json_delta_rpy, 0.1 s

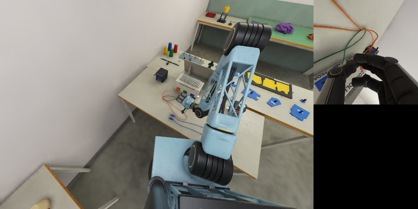R 605 55 138, 74 52 -43, -1 65 76, 1, tips 0 -26 181, 30 -18 148, 0 -1 167, -30 -22 139. Base. Camera 9 210 932, 53 5 -85, 9 -100 0

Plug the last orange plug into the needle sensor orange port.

{"arm": {"position": {"x": -10.7, "y": -19.5, "z": 0.0}, "rotation": {"roll": 4.5, "pitch": 1.7, "yaw": -1.0}, "grip": 0.00}}
